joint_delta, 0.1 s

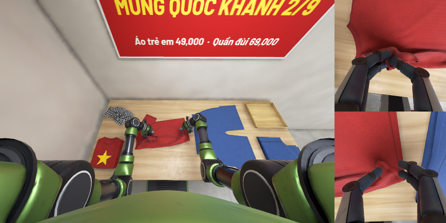R joints 2 5 78 40 -85 83, 487 -161 862, 1 0 -100, 1 -100 0, 32, tips 0 -25 145, 12 24 147, -12 24 147. L joints 1 -6 98 40 -87 96, 434 153 912, 1 0 -100, 12 -99 0, 0, tips 0 5 141, 12 -7 144, -12 -6 144. Torso joints 796. Base. Head 0 57. Camera 103 0 1788, 54 0 -84, 0 -100 0

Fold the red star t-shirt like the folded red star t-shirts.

R504501508499490503501t500499500i500502500m500500500 L495458581498473535500t500480488i500519491m500518490 B500500500
